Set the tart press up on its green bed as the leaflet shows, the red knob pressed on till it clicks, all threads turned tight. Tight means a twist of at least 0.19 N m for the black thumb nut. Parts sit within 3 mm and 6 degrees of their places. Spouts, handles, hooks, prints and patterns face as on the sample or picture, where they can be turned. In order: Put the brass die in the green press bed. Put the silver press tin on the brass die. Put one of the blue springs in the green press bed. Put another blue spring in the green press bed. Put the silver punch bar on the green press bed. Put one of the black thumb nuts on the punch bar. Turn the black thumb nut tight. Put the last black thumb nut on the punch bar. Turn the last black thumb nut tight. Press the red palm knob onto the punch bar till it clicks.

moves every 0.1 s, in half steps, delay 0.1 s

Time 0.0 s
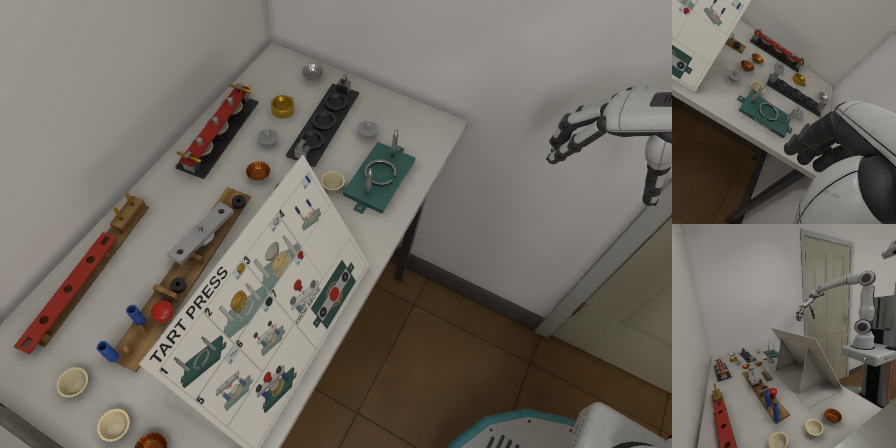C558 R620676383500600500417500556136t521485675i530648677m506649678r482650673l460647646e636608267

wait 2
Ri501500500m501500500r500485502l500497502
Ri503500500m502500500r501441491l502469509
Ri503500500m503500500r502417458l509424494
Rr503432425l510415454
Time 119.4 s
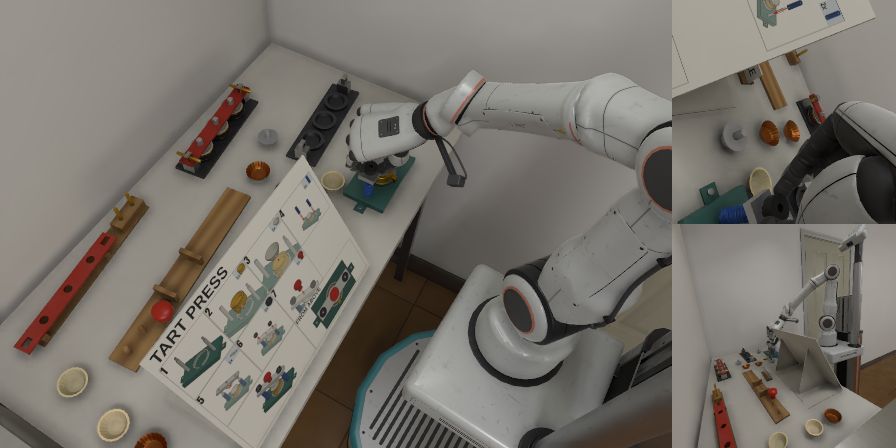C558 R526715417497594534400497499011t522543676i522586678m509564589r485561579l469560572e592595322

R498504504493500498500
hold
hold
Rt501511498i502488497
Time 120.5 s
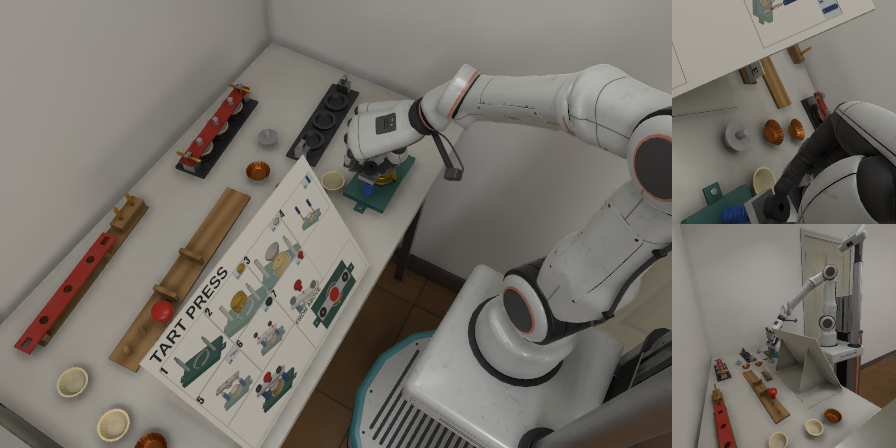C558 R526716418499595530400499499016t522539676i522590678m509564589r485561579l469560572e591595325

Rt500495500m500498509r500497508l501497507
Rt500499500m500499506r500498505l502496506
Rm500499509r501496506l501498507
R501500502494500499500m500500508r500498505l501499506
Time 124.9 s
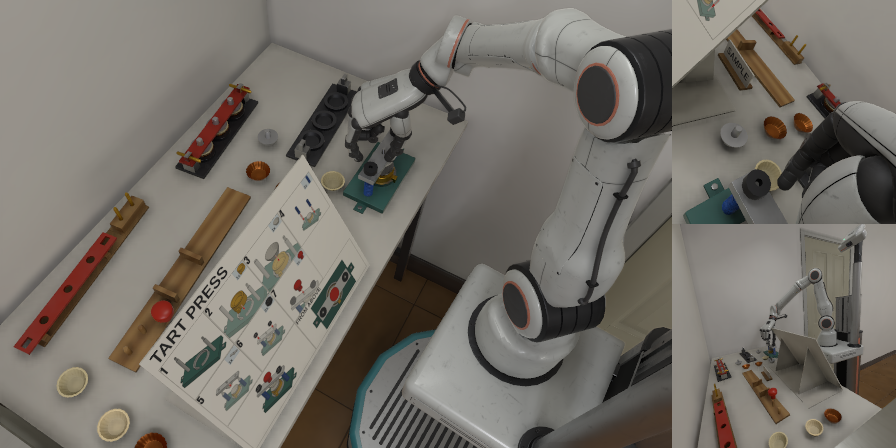C558 R527716427500600499400500499024t522535677i521598678m509562605r486557594l469555584e584597349

R469498439i500501500
R495498424
R519498423
R539498448t505508499
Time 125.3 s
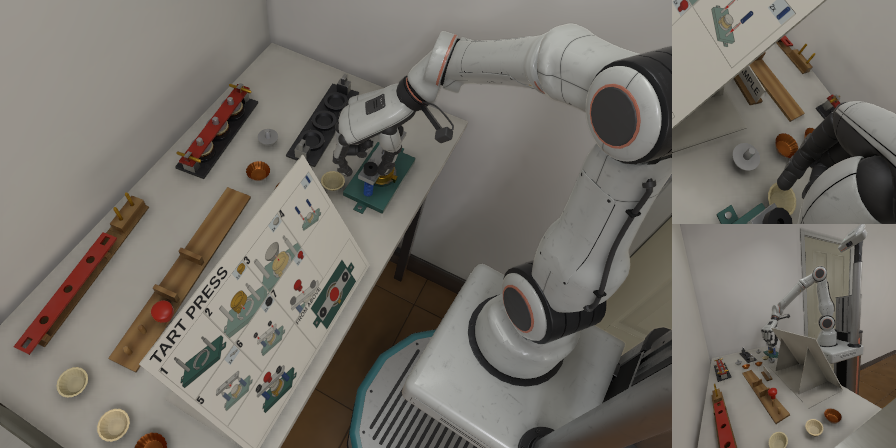C558 R523716414501600500400501499028t519530677i521599678m509562605r486557594l469555584e585595341

R552498489t501502499
R547500532
R533502563t499499500
R506502578
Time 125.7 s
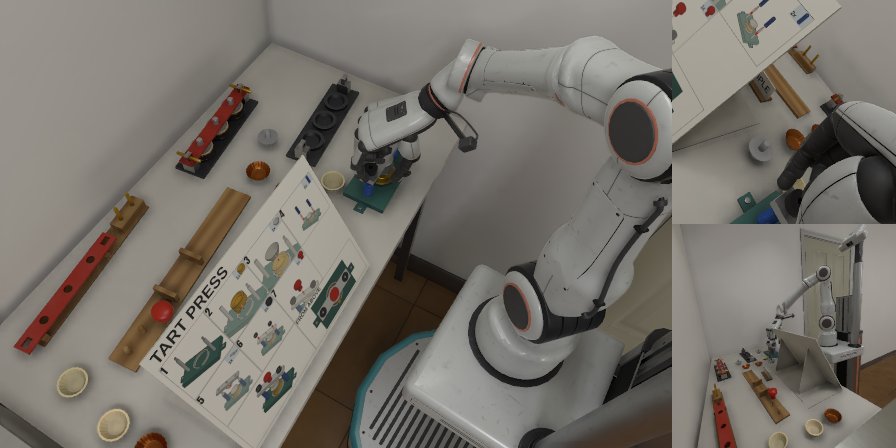C558 R532716414499600501400499499025t522535676i522600678m509562605r486557594l469555584e588595335

R485500579i499493499
R466502551i500488499
R451500512i500496500
R456498468i500499500
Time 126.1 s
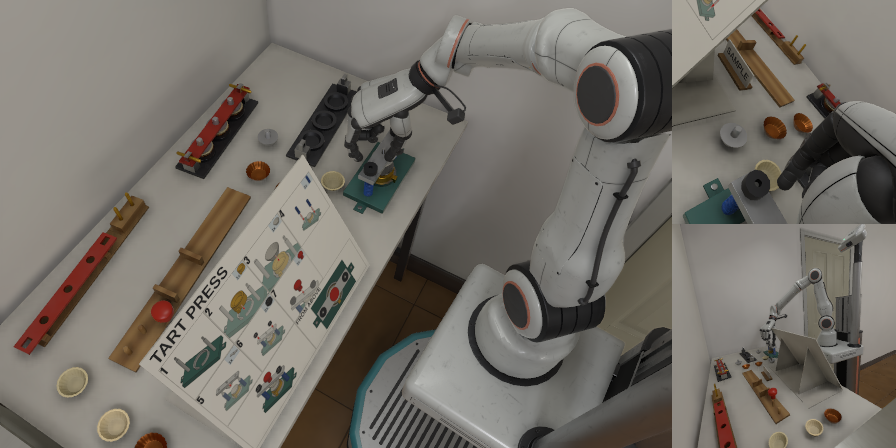C558 R527716427500600499400500499025t521534676i521598678m509562605r486557594l469555584e584597349

R470496437i500501500
R495498424
R518498424t504504500
R538498451t505508500
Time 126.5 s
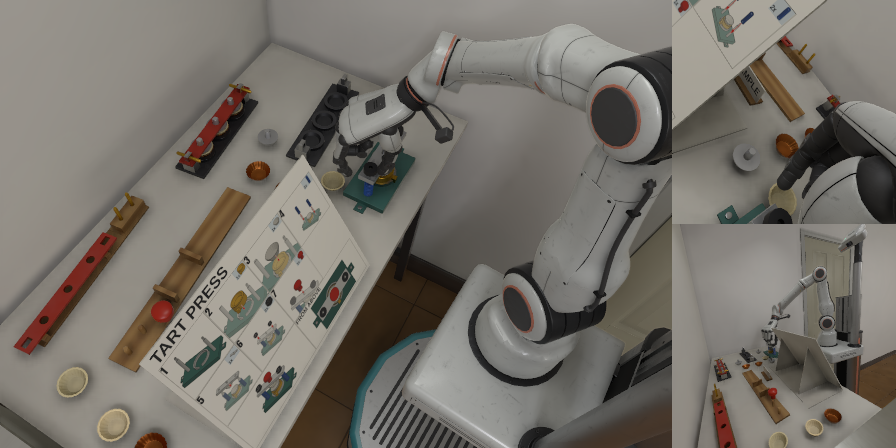C558 R523716414501600500400501499028t519531677i522599678m509562605r486557594l469555584e585595341

R550498483t502502500
R534500499t500501500
Rt499499500
hold
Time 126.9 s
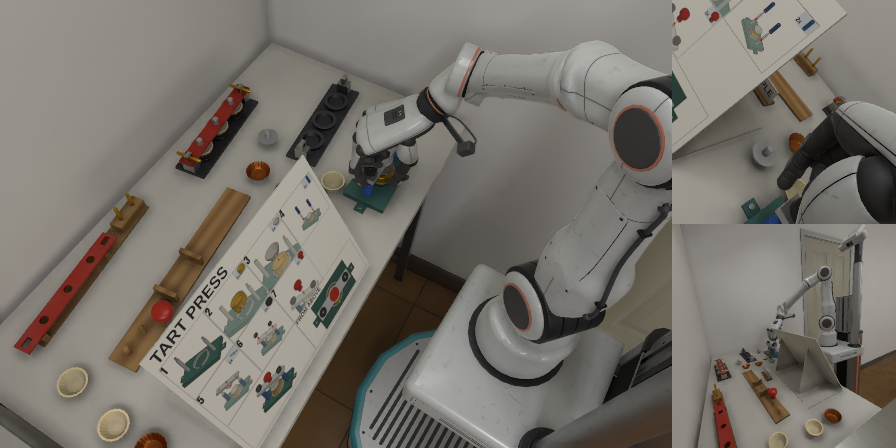C558 R531716410500600501400500499024t522535677i522599678m509562605r486557594l469555584e588594333

hold
R514500532
R521500564
R506500578
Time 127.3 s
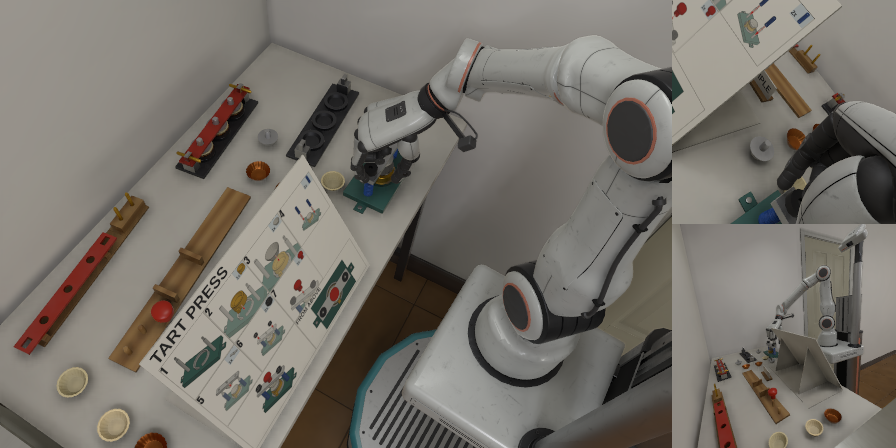C558 R532716414500600500400500499025t521534677i522600678m509562605r486557594l469555584e588595336

R486500581i498494499
R466502551i499488499
R451498512
R455498467i500499500
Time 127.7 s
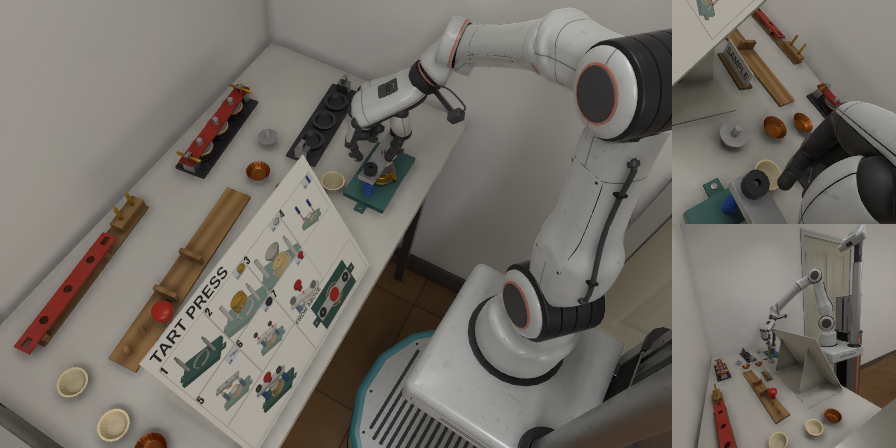C558 R527716427500600499400500499025t521534677i521598678m509562605r486557594l469555584e584597349

R469498436i500501500
R495498421
R518498421
R539498445t512507500
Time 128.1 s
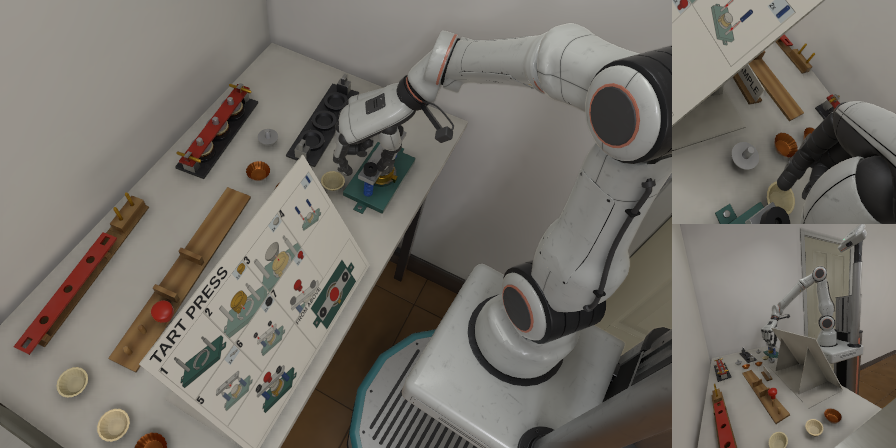C558 R523716415501600500400501499029t515530677i521598678m509562605r486557594l469555584e585595341

R550498487t504503500
R546500531t500501500
R531500562
R505500576t499499500
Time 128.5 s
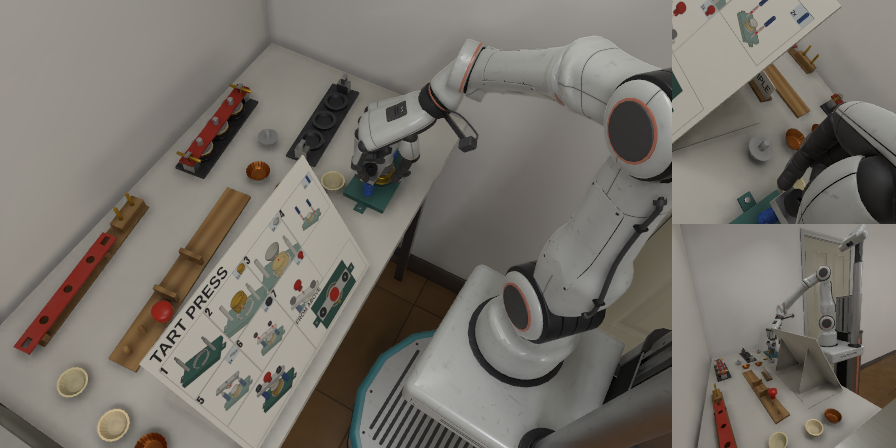C558 R532716414499600500400499499024t522535677i522599678m509562605r486557594l469555584e588595335

R485500586
R465500574i495495499
R453500538i496493499
R456500471i499498500
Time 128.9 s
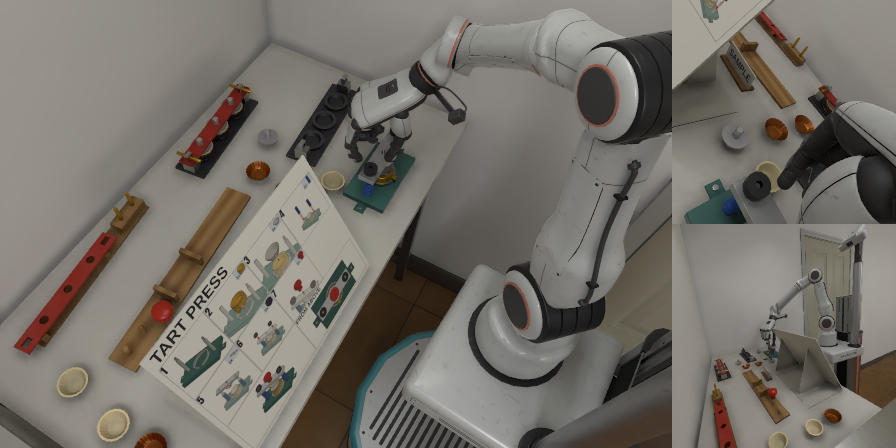C558 R527716427500600499400500498025t521534677i521599678m509562605r486557594l469555584e584597349

R469496436
R495496421i501500500
R519498423t505502500
R539500443t515504501
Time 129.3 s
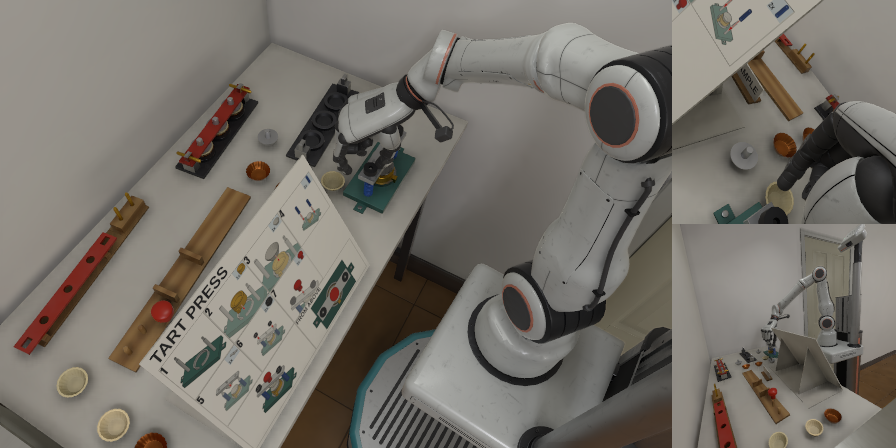C558 R523716416501600501400501498029t507530676i522598678m509562605r486557594l469555584e585595341

R550498483t508504500
R546498531t501501500i499500500
R533500563
R505502576
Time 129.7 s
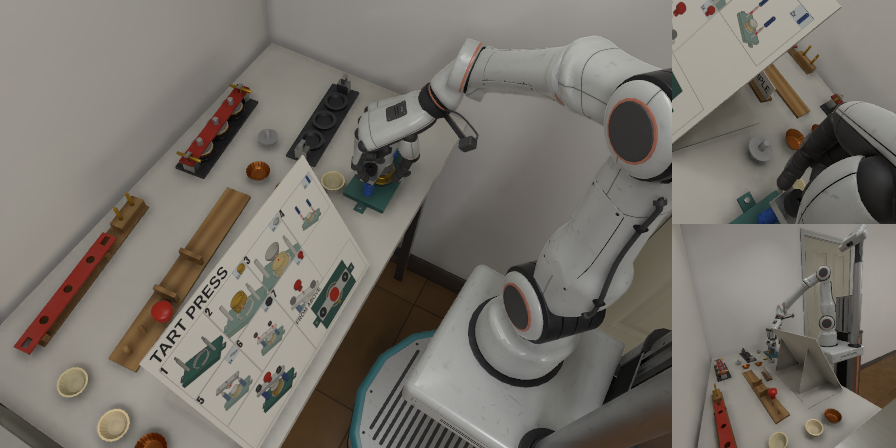C558 R532716414499600500400499499025t522535677i522599679m509562605r486557594l469555584e588595335

R484500585t499500500i498497499
R467500570i496493498
R454500525i498494499
R454500469i500499500
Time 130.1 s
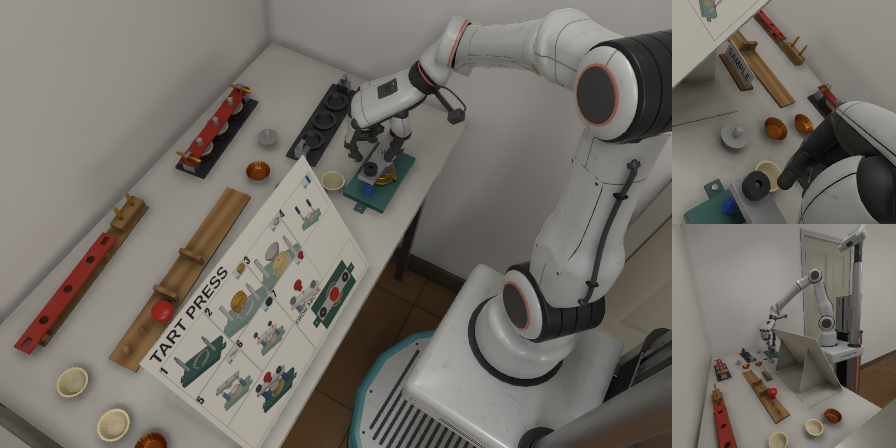C558 R527716427500600499400500498024t521534677i521599678m509562605r486557594l469555584e584597349

R469496436
R495496421
R519498428
R528502474t516504500
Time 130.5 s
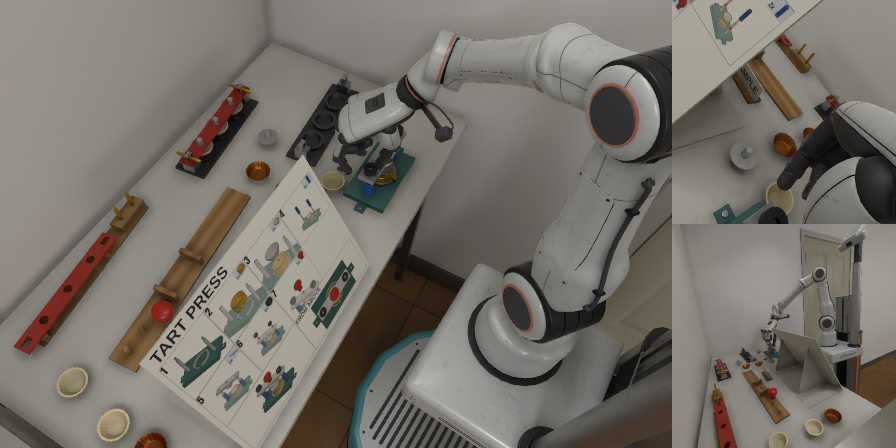C558 R523716416501600502400501498028t505530676i522599678m509562605r486557594l469555584e585595341

R529504531t511504500
R517502542t502501500
R507502520t499499500
hold
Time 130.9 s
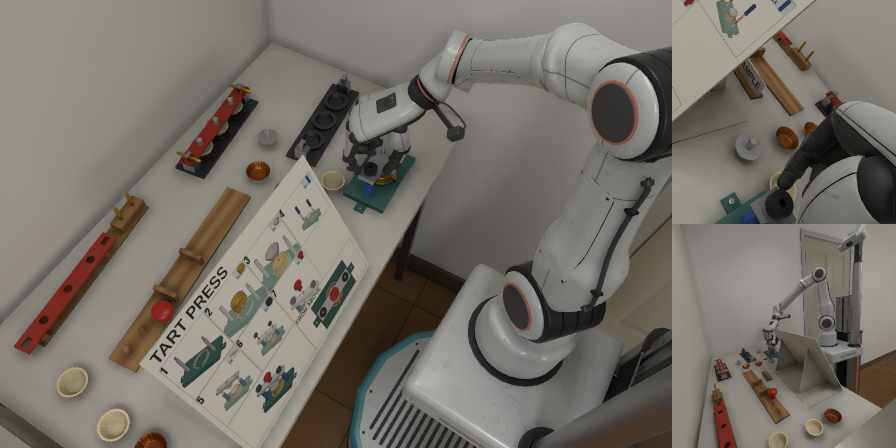C558 R528717418500600500400500499024t523535677i522599678m509562605r486557594l469555584e586595342

hold
Rt499503500i499497500
Rt499505500i499495500
Ri500495500
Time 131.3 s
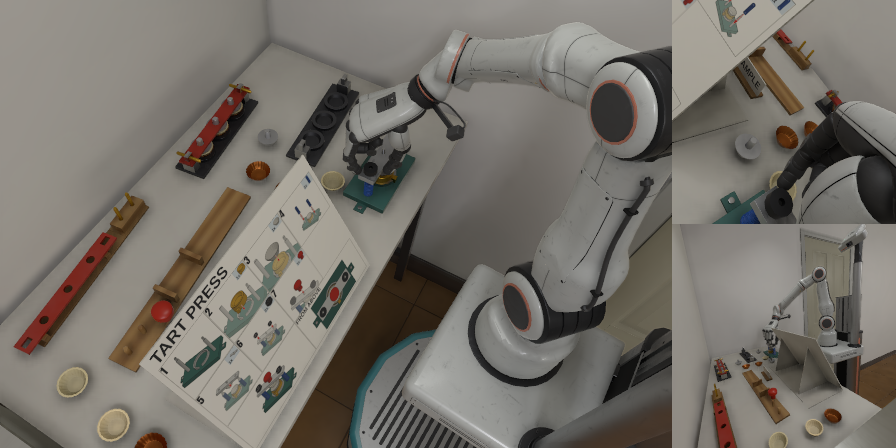C558 R528717418500600500400500499023t522536677i521597678m509562605r486557594l469555584e586595342

Rt500504500i500494500
Rt500504500i500494500
Rt500504500i500499500
Rt500504500
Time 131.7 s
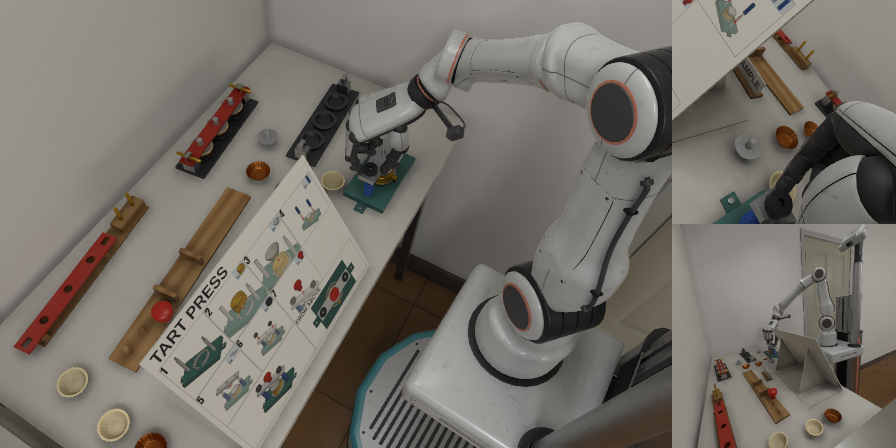C558 R528717418500600500400500499015t521541677i521593679m509562605r486557594l469555584e586595342

Rt500504500
Rt500504500
Rt500504500
Rt500504500
Rt500506498i501491498m500500499r500500499
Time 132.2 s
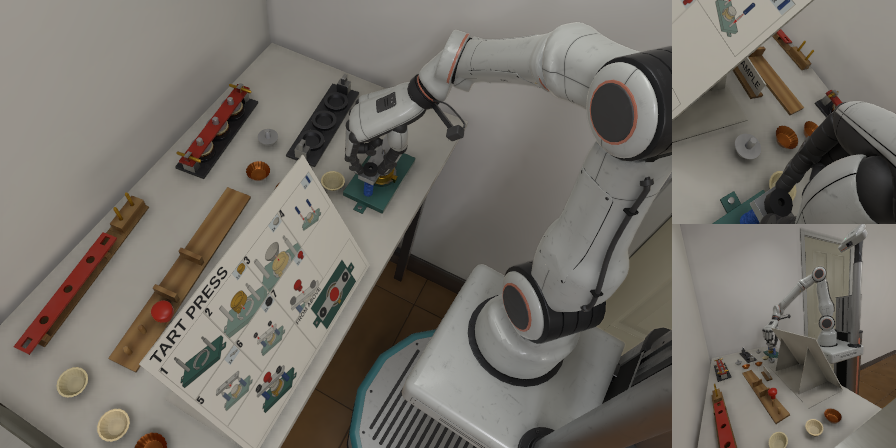C558 R528717419500600500400500499010t522547677i521593679m509562605r486557594l469555584e586595342

Rt501519493i503477493m500500496r500501496l501501497
Rt503532487i506464486m500499495r500500496l501501496
R502498499500502500500t504535486i507462485m500500495r500500496
R502498499500516500500i507462485m500500495r500500496l501501497
R500500493499530498500t501534486i504461484m500500496r500500496l501501497
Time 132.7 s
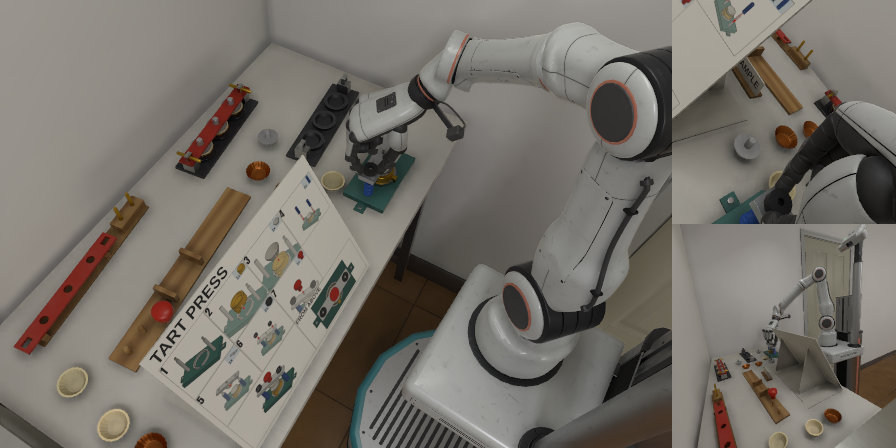C558 R528717419500600501400500500007t524549676i524592679m509562600r486557590l470556581e586595342

R501500484497534500500t498535485m500500496r500501496l501501497
R500500483497532500500m500500496r500501496l500501497
R499500486498532497500m500500496r499501496l500500497
R498498487498532497500t502535486m500500496r499501496l500501497
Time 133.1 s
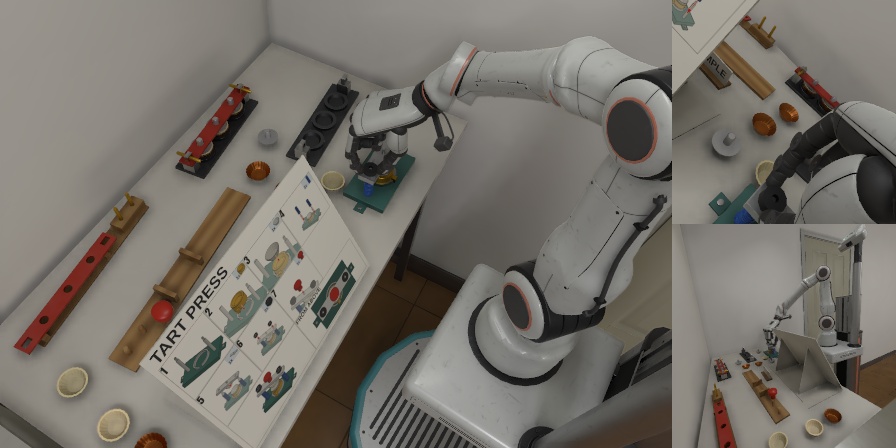C558 R528717420499600501404499527007t524549676i535591679m509562595r486558585l470558577e588595334

R497498490499534498500
R496498491499534498500t507534486m500501497r500502498l500501498
R497498492499534498500
R496498495499534498500t513534486m500502498r500502498
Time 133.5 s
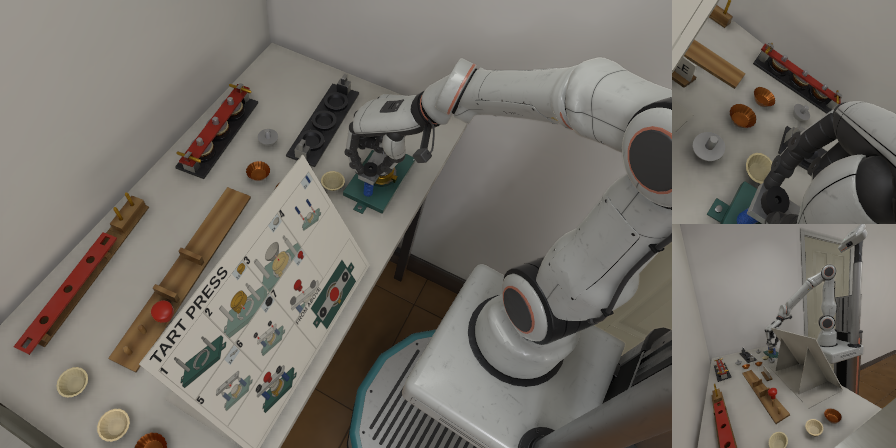C558 R528717419500600501415499553004t517550675i536588679m509562590r486559581l469559573e591595326

R498498497499532498500
R498498497499530498500t517534486
R498498497502526499500
R499498498502524499500t521534486
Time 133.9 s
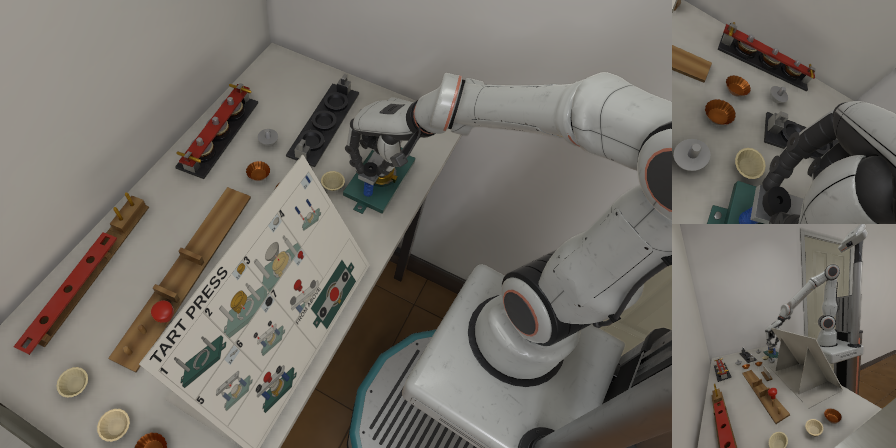C558 R528717418500600499431500572002t513552674i538586678m509564589r486561579l469559572e593595322

R499496498502522499500
R498496501500520500500t524533486i491466484
R498496501500522500500
R501496504502522499500t529534485
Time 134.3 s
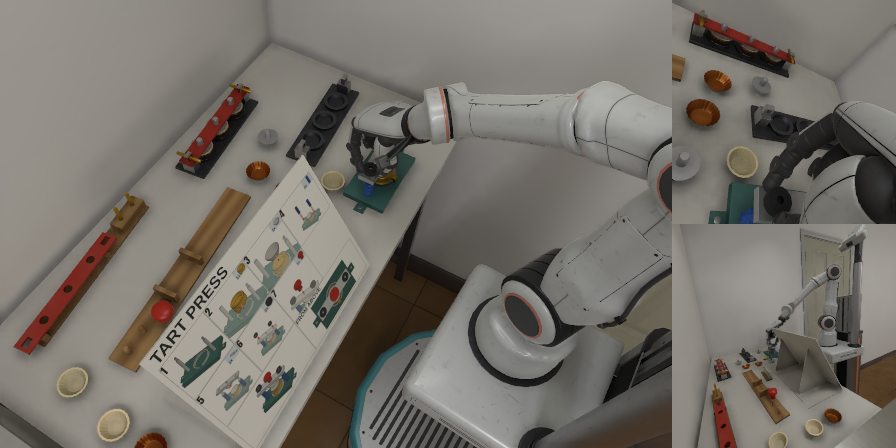C558 R527717418500600500443500583001t509553674i535587678m509564589r486561579l469559572e595595321

R508496507502524499500i499465484
R513496508500524497500i501467485
R514496509500518497500
Rt521532488
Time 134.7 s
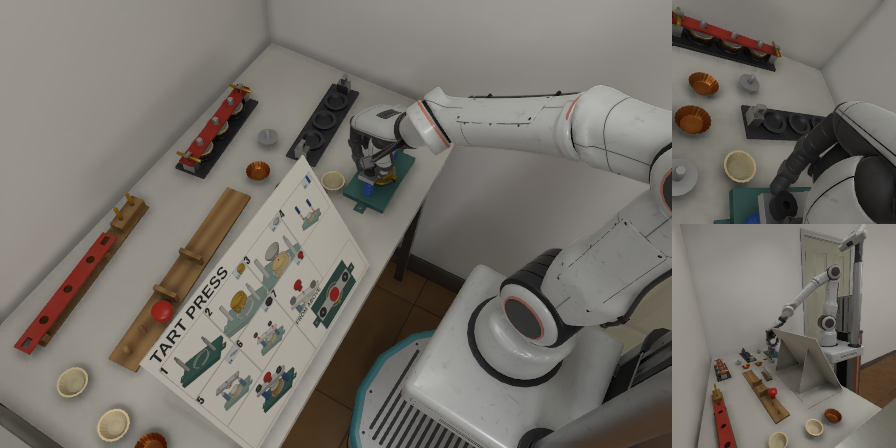C558 R526717417499600500454499589003t503551673i528587678m509564589r486561579l469559572e596595321

hold
hold
Rt515521494i500477491
Rt504505500i499495499
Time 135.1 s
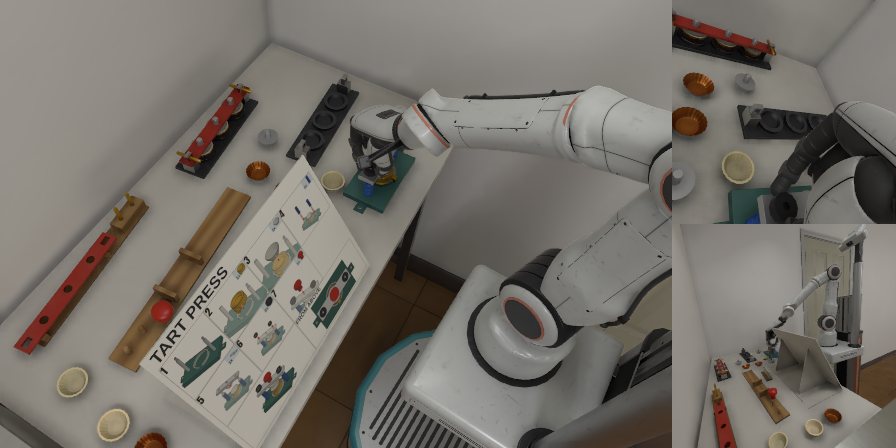C558 R525717418498600500456499590003t501551672i527586678m509564589r486561579l469559572e596595321

Rt501499500i500501500
Rt501499500i499502500
R515496506t502498500i499503500
Rt502497500i499504500
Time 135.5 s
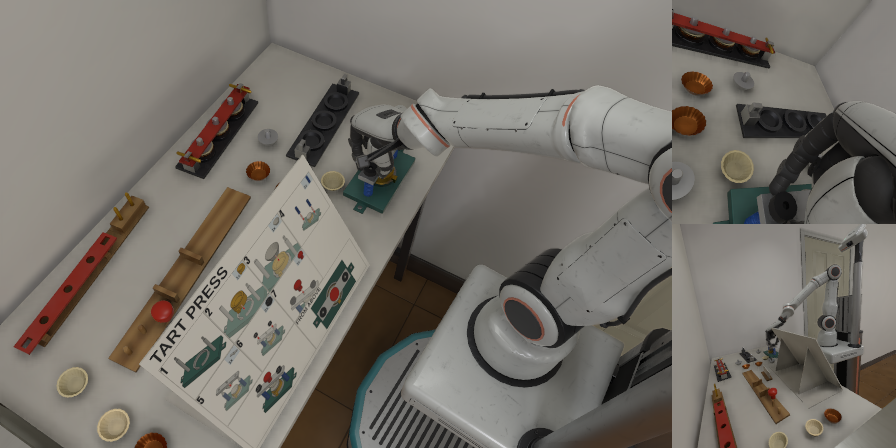C558 R526717417499600500457500590005t500549673i529587678m509564589r486561579l469559572e596595321

Rt505490502i498506500m500499504r500499502l500499502
Rt512486503i498511500m500499508r500495505l500499505
Rt514489503i497512500m500499508r500498508l500498504
Rt512494502i496505500m500500509r500499505l501498507
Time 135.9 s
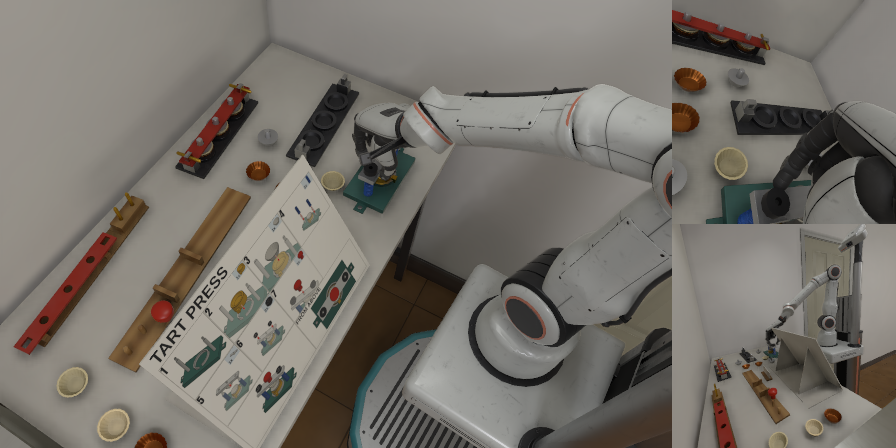C558 R528717418500600500459500591019t507540675i526597678m509563593r486558582l469558575e596595321

Rt507498501i496498500m500499508r500500504l501499505
Ri498495500m500499507r500500503l500501504
Rt502500500m499500503r500500503l500500502
Rm499500502r500500503l500500502
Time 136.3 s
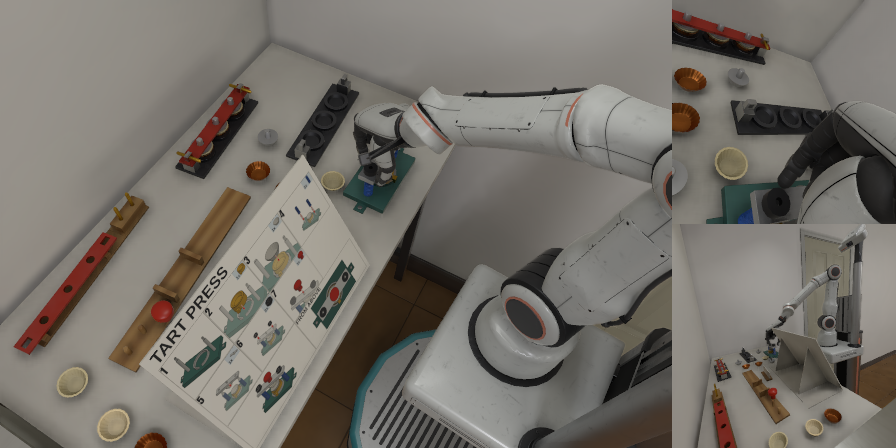C558 R528717418500600500459500591026t520534676i522601678m509562604r486557589l469557581e596595321

Rm500500501r500500503
R500494500r500500503l501499501
R500480500l501499501
R500468500
